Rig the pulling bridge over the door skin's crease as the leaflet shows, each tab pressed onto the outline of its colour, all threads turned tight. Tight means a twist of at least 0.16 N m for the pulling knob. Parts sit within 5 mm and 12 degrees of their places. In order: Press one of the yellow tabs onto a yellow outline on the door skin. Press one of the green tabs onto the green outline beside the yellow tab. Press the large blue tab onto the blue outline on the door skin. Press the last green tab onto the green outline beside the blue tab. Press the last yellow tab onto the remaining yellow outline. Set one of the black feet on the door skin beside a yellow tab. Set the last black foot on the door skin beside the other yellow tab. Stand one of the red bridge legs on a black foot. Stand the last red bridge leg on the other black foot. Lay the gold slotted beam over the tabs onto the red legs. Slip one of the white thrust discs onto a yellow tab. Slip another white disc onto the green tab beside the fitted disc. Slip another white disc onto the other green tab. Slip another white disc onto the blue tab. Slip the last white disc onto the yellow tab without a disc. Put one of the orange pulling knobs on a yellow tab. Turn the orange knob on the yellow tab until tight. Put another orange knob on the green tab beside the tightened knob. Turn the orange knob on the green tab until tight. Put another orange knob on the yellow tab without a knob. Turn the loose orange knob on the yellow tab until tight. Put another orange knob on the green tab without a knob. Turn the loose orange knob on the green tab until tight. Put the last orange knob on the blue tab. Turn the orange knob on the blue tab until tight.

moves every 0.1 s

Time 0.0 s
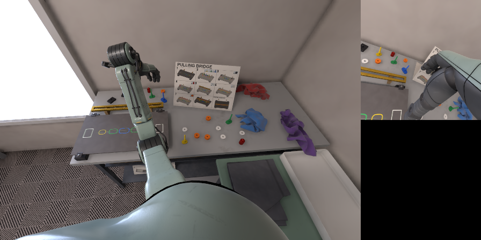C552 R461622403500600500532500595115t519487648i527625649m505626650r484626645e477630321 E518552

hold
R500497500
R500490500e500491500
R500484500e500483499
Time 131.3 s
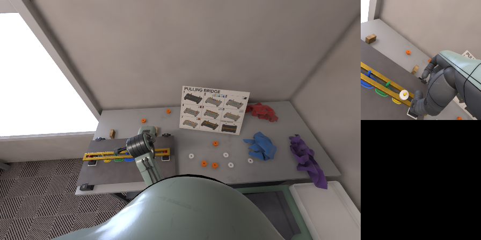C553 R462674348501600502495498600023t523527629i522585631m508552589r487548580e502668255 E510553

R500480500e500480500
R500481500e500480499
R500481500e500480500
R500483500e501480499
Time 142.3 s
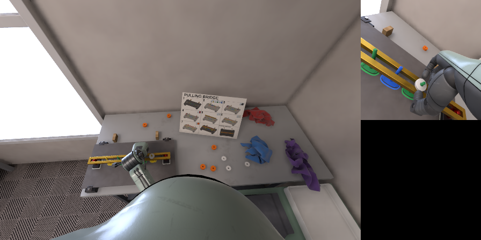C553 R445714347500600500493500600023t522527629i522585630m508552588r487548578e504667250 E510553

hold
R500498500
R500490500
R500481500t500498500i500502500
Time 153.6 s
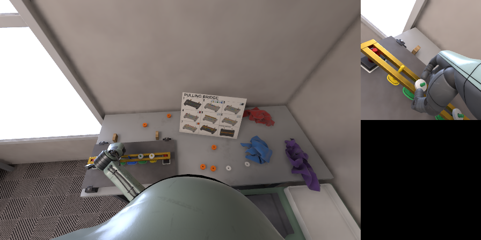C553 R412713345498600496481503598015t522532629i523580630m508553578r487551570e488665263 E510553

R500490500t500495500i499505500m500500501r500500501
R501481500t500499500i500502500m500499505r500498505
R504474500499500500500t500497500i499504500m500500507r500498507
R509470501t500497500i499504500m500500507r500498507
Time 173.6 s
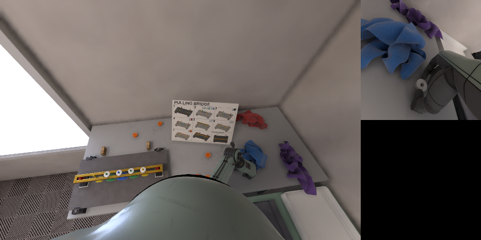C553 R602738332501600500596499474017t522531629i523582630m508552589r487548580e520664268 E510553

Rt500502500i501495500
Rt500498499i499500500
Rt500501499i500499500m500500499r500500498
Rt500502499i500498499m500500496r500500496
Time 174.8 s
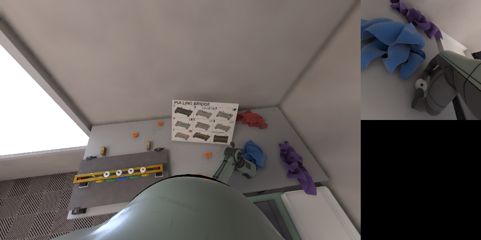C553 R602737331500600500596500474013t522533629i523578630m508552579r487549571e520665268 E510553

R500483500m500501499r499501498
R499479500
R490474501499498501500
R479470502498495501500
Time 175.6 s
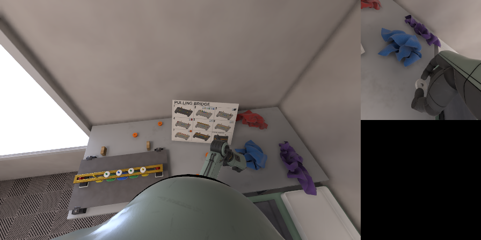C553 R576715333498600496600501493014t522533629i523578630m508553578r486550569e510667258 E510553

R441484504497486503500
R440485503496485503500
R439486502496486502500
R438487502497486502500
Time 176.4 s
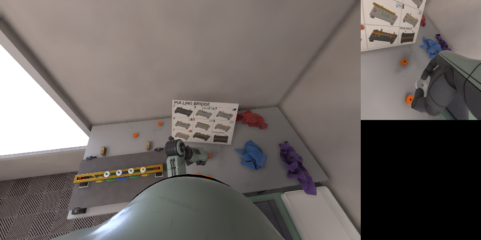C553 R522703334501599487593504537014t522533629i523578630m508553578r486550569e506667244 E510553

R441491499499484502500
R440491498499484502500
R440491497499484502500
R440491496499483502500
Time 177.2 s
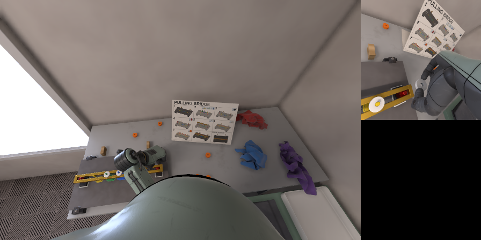C553 R469695330507599490561504579014t522533629i523578630m508553578r486550569e504667250 E510553

R437493492501481502500
R437494492501481503500
R437494492501480503500
R438495491501480503500
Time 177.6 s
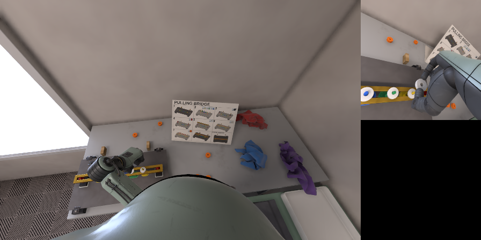C553 R441692327507600494535503594014t522533629i523578630m508553578r486550569e497667255 E510553

R438496491501480504500
R438497490501480504500
R437498490501480504500
R437499490501480504500
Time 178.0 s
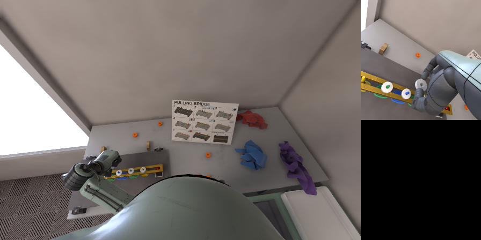C553 R414691323505600498506502600014t522533629i523578630m508553578r486550569e487665258 E510553

R439502490501480504500
R440505490501480504500
R449511492501483504500
R462518493500488504500
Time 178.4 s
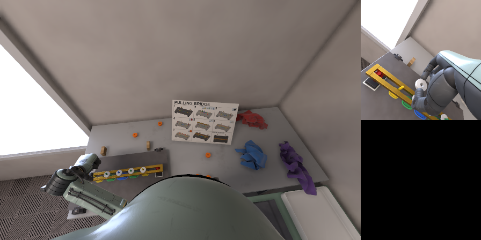C553 R390695319502600500479501598014t522533629i523578630m508553578r486550569e477663260 E510553

R478520496500493503500
R492519498
R498513499
R500506500500499501500
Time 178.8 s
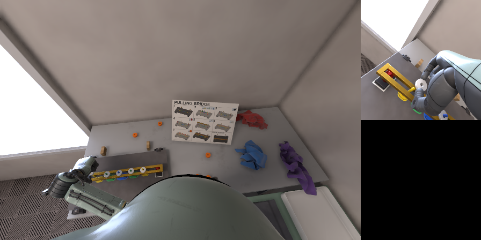C553 R386701318500600500475500597014t522533629i523578630m508553578r486550569e476662260 E510553

hold
hold
R499506500500500501500
R499513500
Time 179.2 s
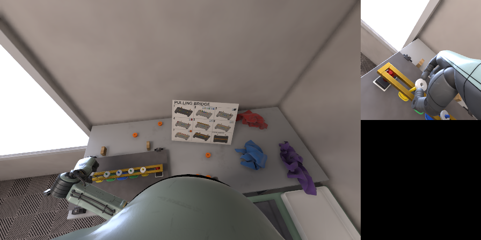C553 R386704319499600500474500597014t522533629i523578630m508553578r486550569e477663260 E510553

R500514500
R500512500
R500510500
R500508499
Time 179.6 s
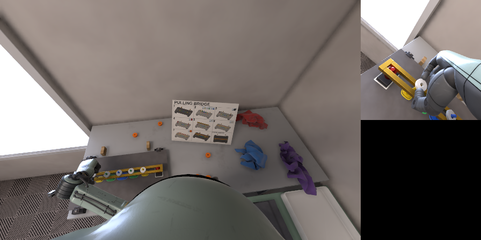C553 R386709319499600500474500597014t522533629i523578630m508553578r486550569e478663259 E510553

R500510500
R500512500
R500510500
R500507500
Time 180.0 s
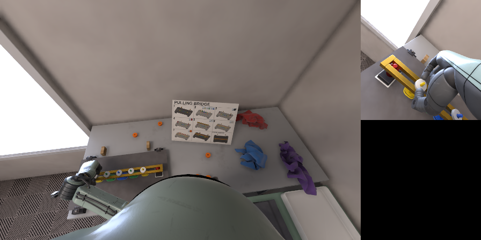C553 R386713318499600500474500597014t522533628i523578630m508553578r486550569e478663259 E510553

hold
R501502500
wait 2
R501501500t500501500i500498500
R501500500t500500501i500499500
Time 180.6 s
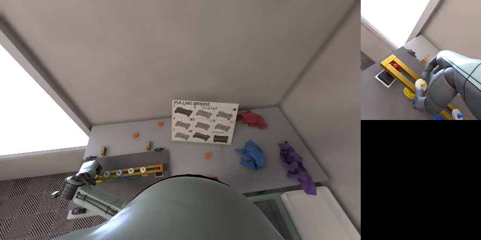C553 R385713319499600500474500597014t522533629i523578630m508553578r486550569e478663259 E510553

Rt500499500i500501500
hold
R501500500t500498500i500501500
R500497500t500498500i500501500
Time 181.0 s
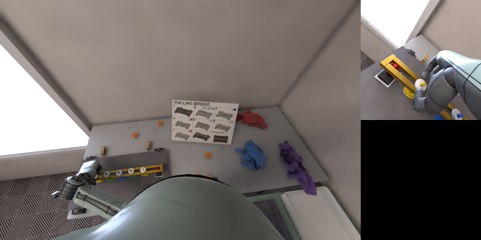C553 R386713318499600500474500597016t522531629i523579630m508553578r486550569e478663259 E510553

R500487500t500495500i499505500
R500478500t500497500m500499505r500499504
R500475500t500498500m500500507r500499507
R500478500i500502500m500499508
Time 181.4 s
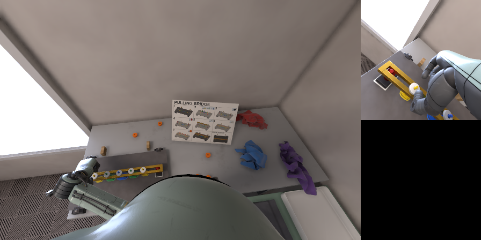C553 R386704318499600500474500597021t522528628i522584630m508553583r486549574e478663259 E510553

R500487500m500500506r501499506
R500496500m500500505r501499504
hold
hold
Rt500499501i499501502r500500501
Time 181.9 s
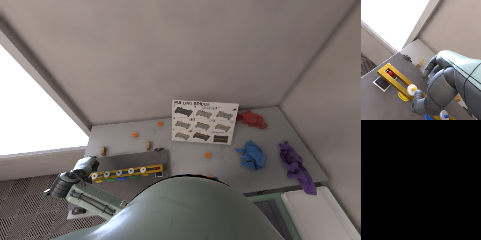C553 R386702318499600500474500597022t522528628i523585630m508553589r487548579e477663260 E510553

Rt501493510i498509512
Rt501479519i497524519
Rt500471518i498532515
Rt497469509i500525506
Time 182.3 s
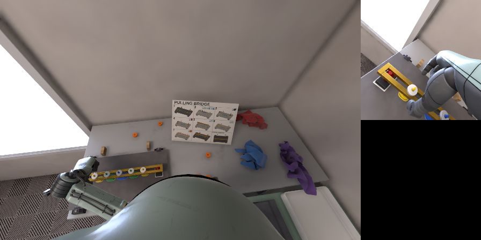C553 R386702318499600500474500597062t523503648i519615650m508553589r487548580e477663260 E510553

Rt498480501
Rt497491499i500506499
Rt499495499
hold
hold
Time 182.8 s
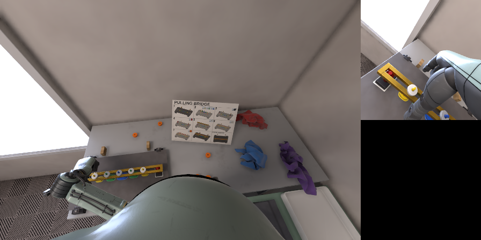C553 R386702318499600500474500597081t520488648i520623649m508553589r487548580e477663260 E510553

hold
R505495507t500504501i500496501
R511490517499499500500t500507501i500493501
R518491531498498500500t500510501i500491500
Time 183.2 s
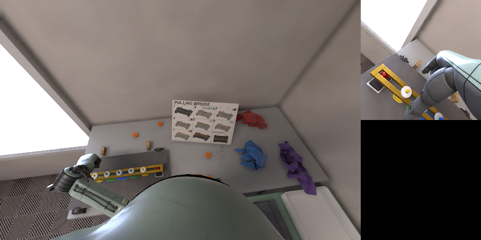C553 R389700324499600499473501596074t520491648i520614651m508553589r487548580e478663261 E510553

R523494544499498500500t500511501i500493499
R525500553500498500500
R524507557500498499500t500506499i500495499
R524513558500498499500t500504498i500493500
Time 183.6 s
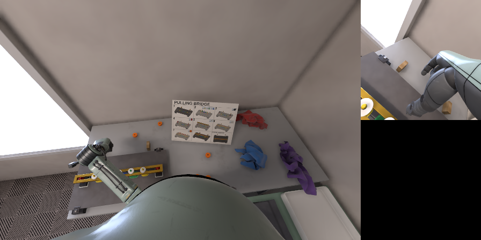C553 R399700344500600497470503595060t520501649i520608650m508553589r487548580e479662268 E510553

R524515557501497500500t500506499i500491500
R524518556t500509500i500490500
R524519556502498501500t500510500i500489500
R524520556502498501500t500511500i500490500
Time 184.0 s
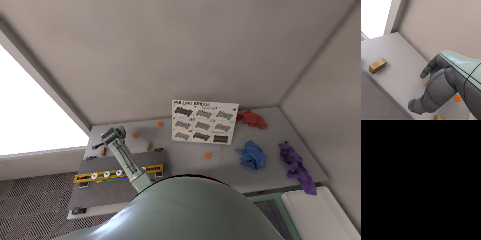C553 R411709373500600498466502594042t520512649i520594650m508553589r487548580e479659279 E510553

R523520555502498500500t500511500i500495500
R521520551502498500500t499500500
R519518544502498501500t500503500i501494500m500500498r500501498
R514513533t499500500i500498500m500500501r500501500
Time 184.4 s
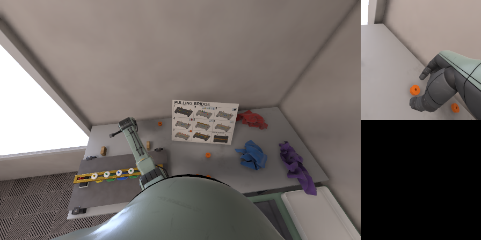C553 R420717394500600499463501593034t519518649i520589650m508553588r487549579e479653293 E510553

R508507520t500505500m500500501
R504503509t500502500i499500500m500500501r500500501
Rt501505499i500495499m500500498r500500498
Rt500502500i499501500m499500500r500499500
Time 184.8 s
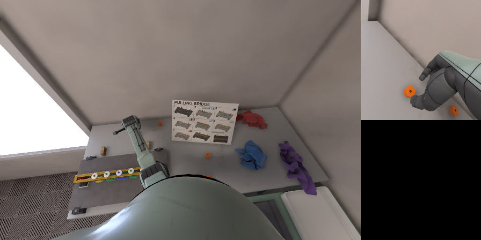C553 R422719398499600499463500593028t520522648i520586650m508553589r487549578e479651297 E510553

Ri500502500m500500501
R499502500m500500501
R499509500500499499500
R499517500501499499500t500502500i500498500
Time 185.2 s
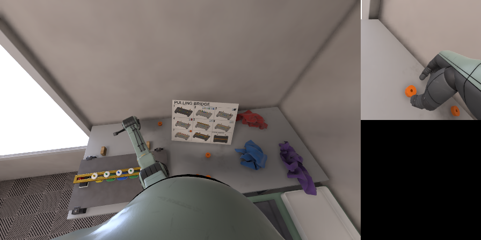C553 R421722398500600500462500593029t519523649i520590650m508553590r487548579e478651297 E510553

R499523500t500505500i500495500
R500525500t500506500
R500521500t500505500i500495500
R501515500t500504500i500495500
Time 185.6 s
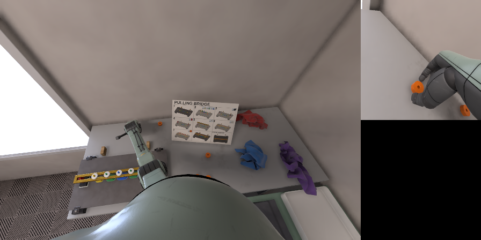C553 R421732398500600500462500592021t520528649i520584650m508552589r487548579e477649300 E510553

R500507500t500504500i500495500
R500501500t500504500i501495500
Rt500505500i501495500
Rt500501500i500499500
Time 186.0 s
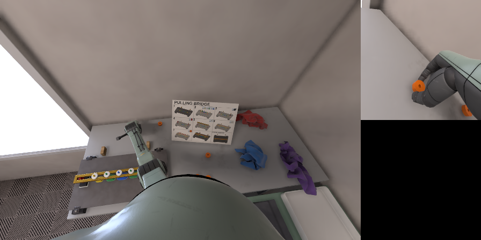C553 R421733398500600501462500593016t520532649i521580651m508552589r487548579e477648300 E510553

Rt500507498i500492498m500500498r500501499
Rt501515496i502485496m500500496r500500497
Rt502519494i503481494r500500496
Rt502518495m500500496
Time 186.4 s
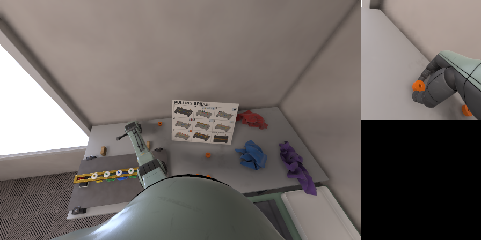C553 R421733398500600501462500593013t520533648i521579650m508553586r487548576e477648300 E510553

R500499500t502519495i503481494m500500496r500500497
R500494500m500500496r500500497
R500487500500499500500m500500496r500500497
R500476499i502482495m500500496r500501497
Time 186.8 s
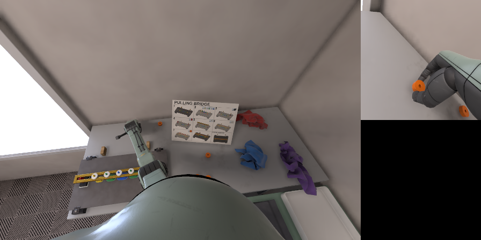C553 R421728398500600501461500592014t519533648i521578650m508553581r487548573e477649299 E510553

R499467496500497500500r500501497
R494463487500490500500m500500497r500501497
R490462477500482500500
R486467468499475500500m500501498r499501498
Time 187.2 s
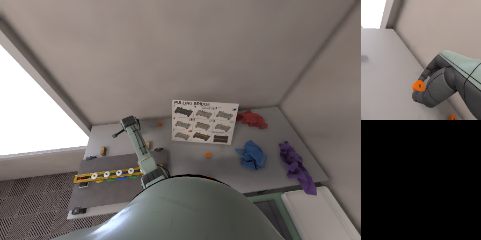C553 R419714393500600502448499586013t520533648i520579650m508553577r487549569e481654293 E510553

R483471462499470500500
R482475460499468500500
R482479460499468500500m500501499r500502499
R482480461499468500500
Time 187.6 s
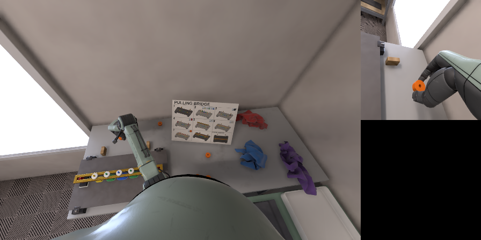C553 R411702375500600502415499553014t520533648i520579650m508554576r486551568e482656289 E510553

R482482460498467500500
R482483460498467500500
R482484460499468500500
R482485460499468500500
